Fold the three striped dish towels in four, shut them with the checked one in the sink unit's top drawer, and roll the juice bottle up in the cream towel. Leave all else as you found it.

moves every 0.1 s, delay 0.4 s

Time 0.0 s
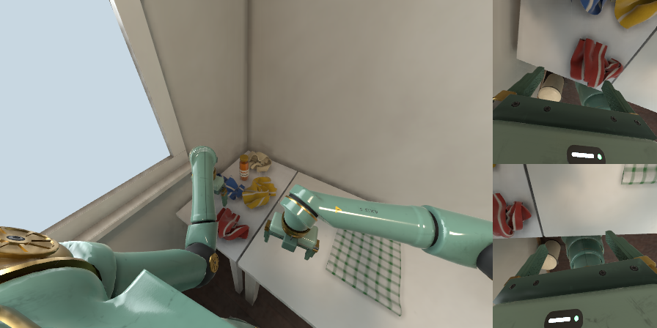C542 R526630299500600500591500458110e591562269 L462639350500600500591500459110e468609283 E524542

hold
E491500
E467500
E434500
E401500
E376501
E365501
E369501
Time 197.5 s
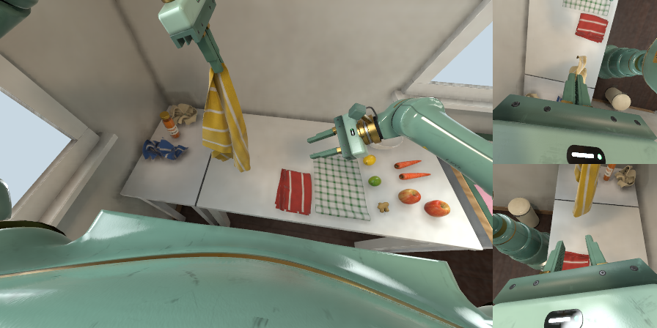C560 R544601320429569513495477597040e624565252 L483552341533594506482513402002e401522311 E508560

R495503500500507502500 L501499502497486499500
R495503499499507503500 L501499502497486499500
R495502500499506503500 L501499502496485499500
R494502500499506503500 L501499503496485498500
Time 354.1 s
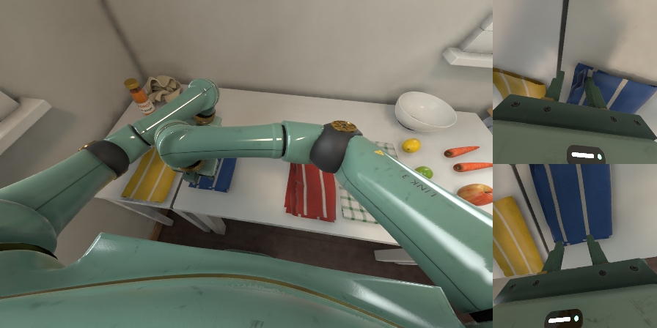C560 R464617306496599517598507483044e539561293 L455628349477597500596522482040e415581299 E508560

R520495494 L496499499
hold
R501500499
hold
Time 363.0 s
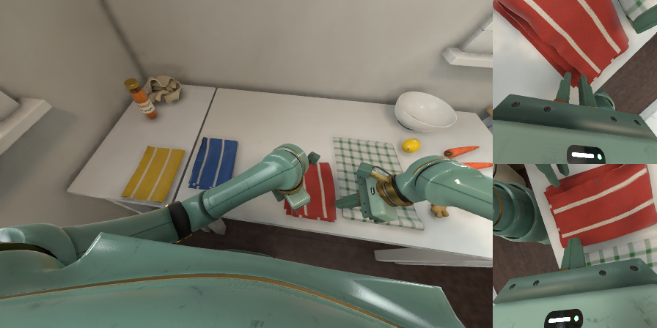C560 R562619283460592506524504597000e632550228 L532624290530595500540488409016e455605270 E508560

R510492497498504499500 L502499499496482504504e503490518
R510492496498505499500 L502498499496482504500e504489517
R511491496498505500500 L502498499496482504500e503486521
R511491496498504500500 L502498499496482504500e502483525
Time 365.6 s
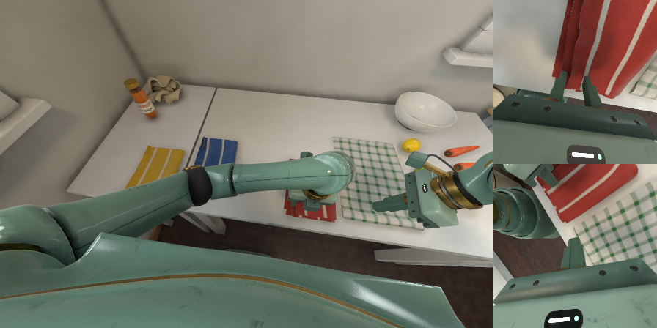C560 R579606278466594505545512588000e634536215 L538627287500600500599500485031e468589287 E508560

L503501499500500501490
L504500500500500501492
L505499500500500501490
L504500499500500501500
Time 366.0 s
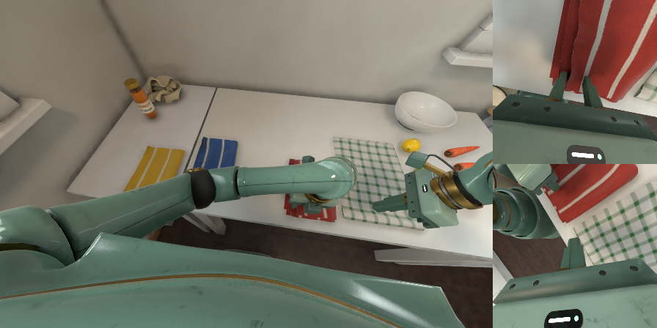C560 R579606278466594505545512588000e634536215 L539630286497600501599503485030e470589285 E508560

L504500499501500501495e506494501
L504499499501500500495e503496502
L503499500500500498500
L502500500
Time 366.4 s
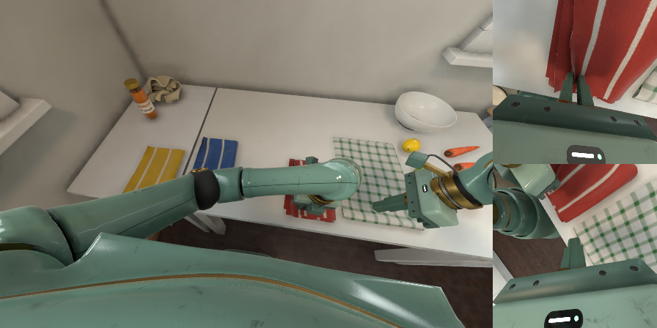C560 R579606278466594505545512588000e634536215 L541630286496600501599504485010e472588285 E508560

hold
hold
L500499499
hold
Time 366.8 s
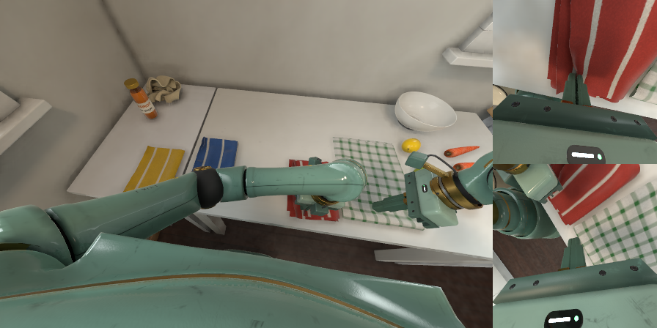C560 R579606278466594505545512588000e634536215 L542630285496600501599504485002e473587285 E508560

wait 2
L496495500500500498500
L492491501499500496500
L490494502499500493500
L490498501498499491500
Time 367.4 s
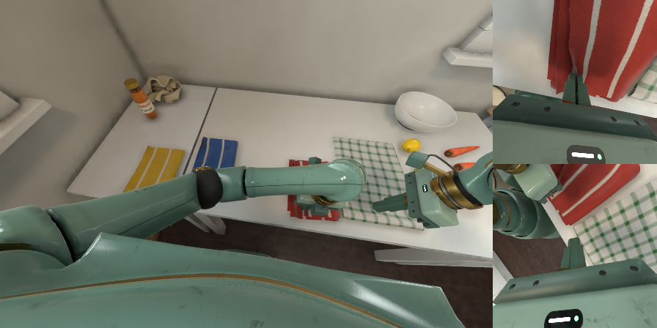C560 R579606278466594505545512588000e634536215 L543630285497600501599504485002e473587285 E508560

L489500501498500491500
L489501501499500491500
L489500501499500491500
L490500501499500492500
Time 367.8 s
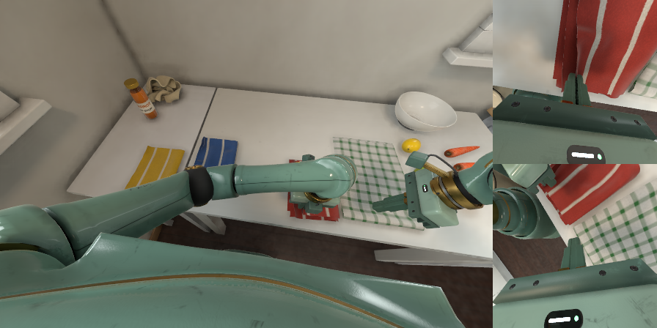C560 R579606278466594505545512588000e634535215 L540628286504600500599496485002e468589287 E508560

L494500501499500495500
L498500500
hold
hold
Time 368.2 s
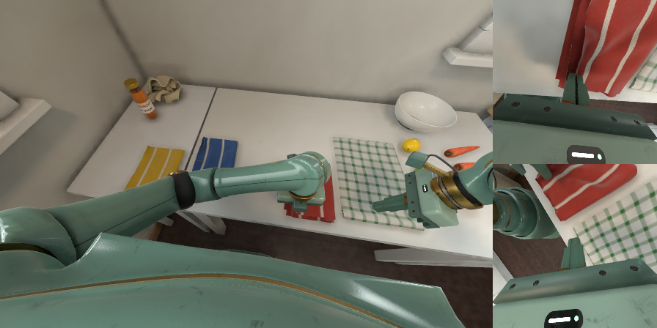C560 R579606278466594505545512588000e634535215 L535628286518598498597482486002e457594286 E508560

L497500500501500503508
L495500501501500506518
L494500501501500507500
L493500500501500507500
L491500500501500510500
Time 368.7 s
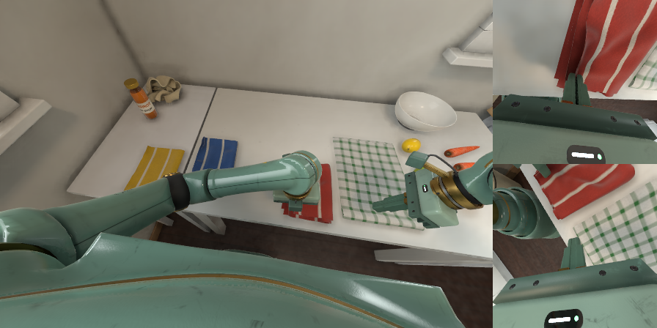C560 R579606278466594505545512588000e634535215 L534628287521598497597479486002e454596286 E508560

L490499501501500513500
L489497502502500514500
L488495502502500513506e510474521
L488492501e502473523
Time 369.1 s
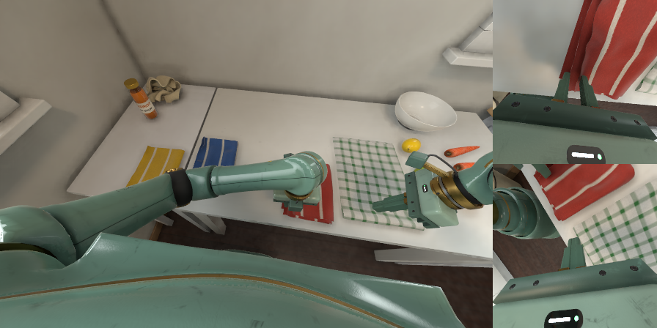C560 R579606278466594505545512588000e634535215 L532628287512599499598488486020e456593288 E508560

L489488501500500501504e493478520
L489485500499500498500e489485515
L490485500499500498500
L494490500
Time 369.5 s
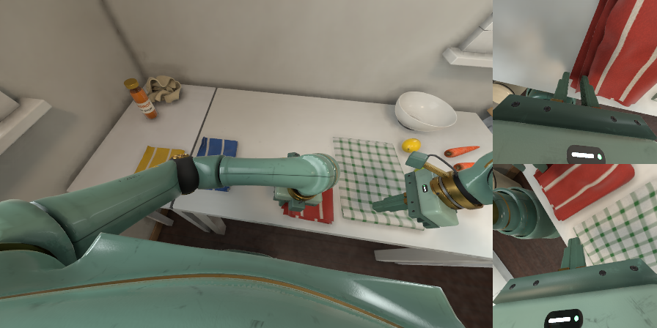C560 R579606278466594505545512588000e634536215 L527627287493600502599508486026e460585295 E508560

hold
hold
hold
hold
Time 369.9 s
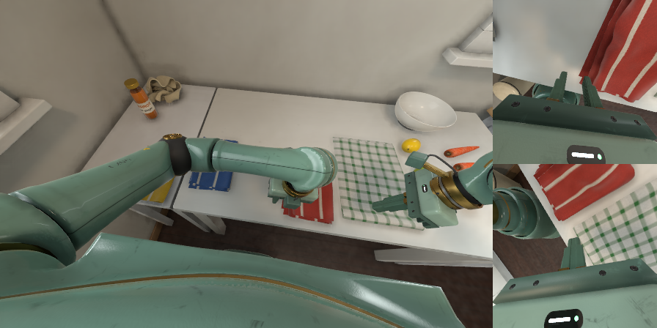C560 R579606278466594505545512588000e634536215 L523623288493600502599507486030e457578302 E508560

R500495500e500496499 L499496500e499483507
R500489500e500491498 L499489500e500462513
R500482499501500500500e499485498 L500481500e500448512
R499477499e499482497 L500476499e501445508
R500472499e499480497 L500472500500500499500e502445505
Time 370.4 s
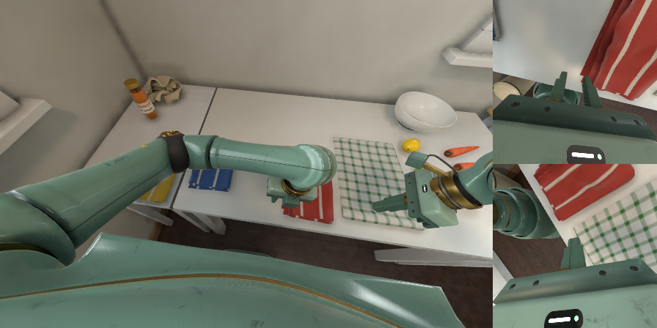C560 R579606278466594505545512588000e634536215 L522621288493600502599507486030e456577302 E508560

R500472499e499481497 L500472500e501449503
R499476500e499483498 L500476500500500500500e501458500
R500480500e499485499 L499480500e501466497
R500482500e499486499 L499481500e500470497
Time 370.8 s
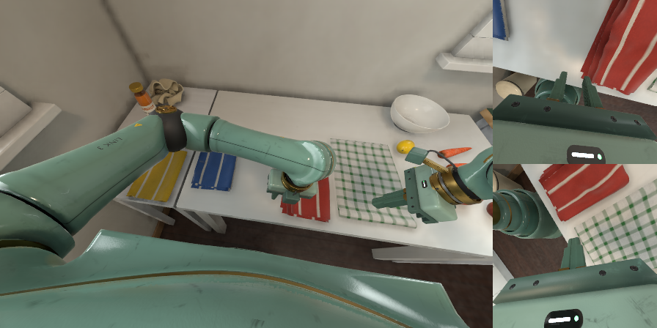C560 R579605281466594506545511589000e634536216 L523620291493600502599507485030e457564310 E508560

R500480500e499486499 L500480500e500469497
R499479500e499485499 L500479500e501468496
R499480499e499484499 L500479500e501467496
R500480500e499485499 L500480500e501468496
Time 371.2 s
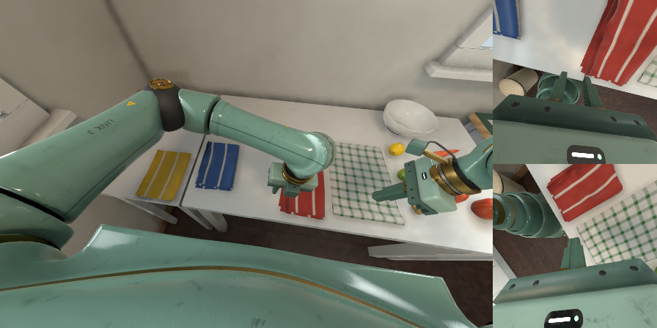C560 R580604284466594506545511589000e634538219 L523619294493600502599507485030e458555314 E508560

R500479500e499485499 L500480500e502467496
R500480499e499485499 L500480499e502467496
R500484500e499486500 L499484499e502470496
R500491500e499491501 L499490500e503476496
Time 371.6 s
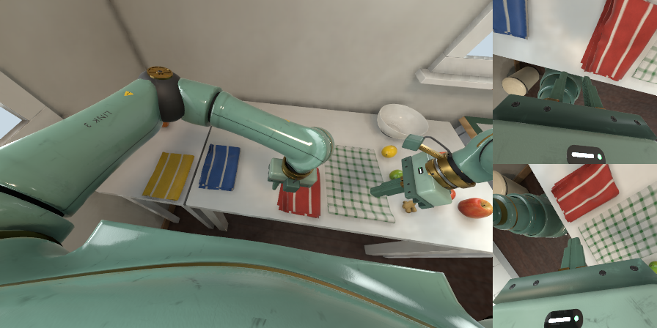C560 R580605287466594506545511588000e634540222 L524619298493600502599507486030e459550315 E508560

R499497500499500500500 Le502487498
hold
hold
hold
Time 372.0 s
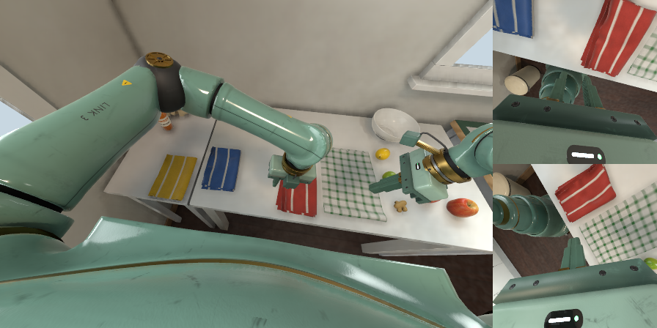C560 R581605290466594506545511588000e634542224 L524620300493600502599507485030e461544316 E508560

hold
R490502505504507499510 L483498506504505499500
R480506511506514497513 L466496512509510499503
R473507513507517496500 L457496514511511498500
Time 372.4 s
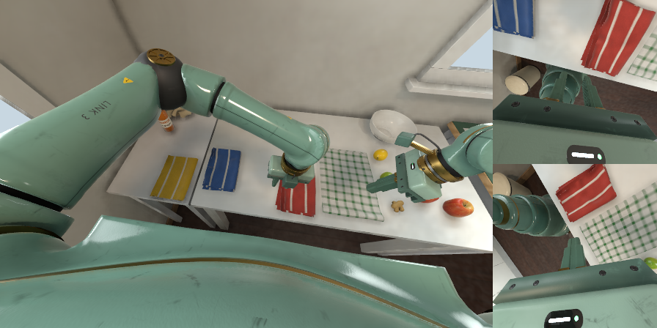C560 R581607291466594505545512588000e634545225 L524622301493600502599507485030e461544316 E508560

R474507514508517497507 L458496514511511498500
R475507513508517497500 L459496514511512499500
R476507513508517497507 L460495514511512499503
R475507513508517497500 L459496514511512499500
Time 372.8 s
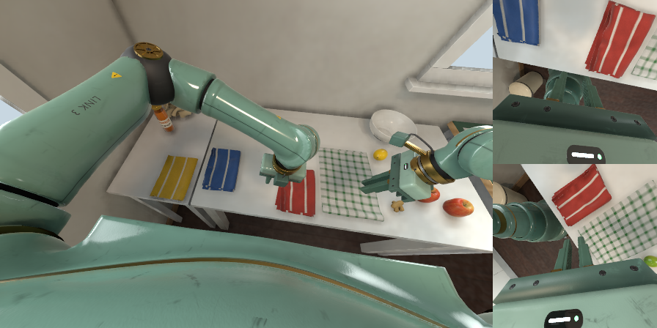C560 R578608292467594511552508585013e633547226 L519621303494600507598507481030e454542318 E508560

R475507513508517497506 L458496514511512499500
R476506513508517497500 L459495514511511499500
R476507512508517497507 L460495513511511499504
R476507512507516497500 L460496513511512499500
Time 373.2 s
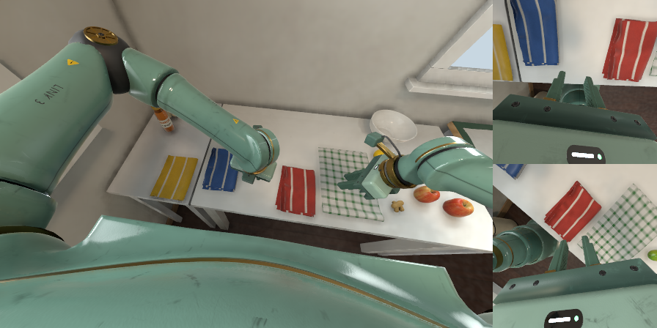C560 R566612299478593530574496568027e631558233 L499619310501597526593509463036e437538321 E508560

R478506511507515497500 L463496513510511499500
R486503506505510498500 L477497507506506499500
R495501502 L492499502503502500500
R501500500
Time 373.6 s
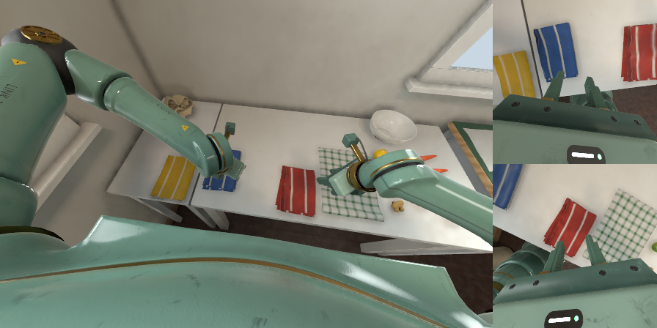C560 R556615305491589544588486546040e622573243 L482618316509591540585514450040e416538318 E508560

hold
B500500499
B498498496
B494494489
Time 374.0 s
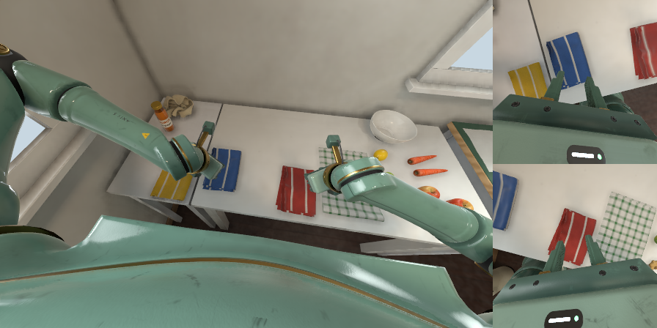C560 R550616308500586551593481531040e614583249 L472616320515587547580518442040e401538312 E508560

B490489480
B486484472
B481480465
B478477458
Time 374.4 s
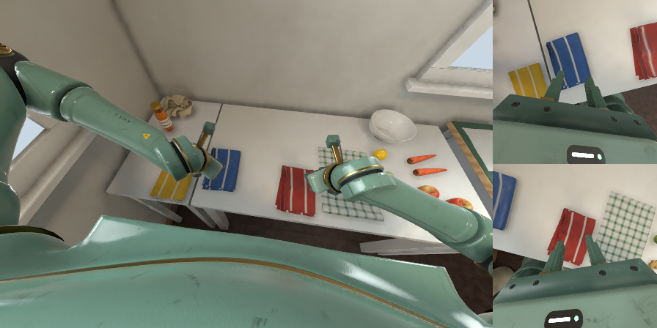C560 R550616308500586551593481531040e614583248 L472617320515586548580518442040e402538312 E508560

B475474452
B471470446
B469468442
B466466438
